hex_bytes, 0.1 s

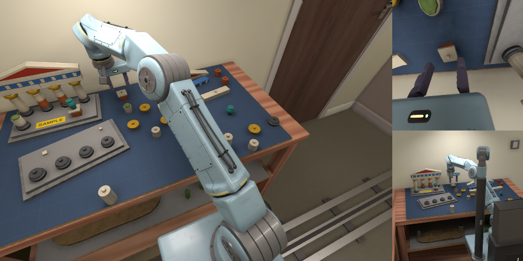R -314 429 598, 0 100 0, -88 0 -47, 48. Base. Camera 505, 0 75 66, 100 0 0

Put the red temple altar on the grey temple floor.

7F780180F80080080056C800800800
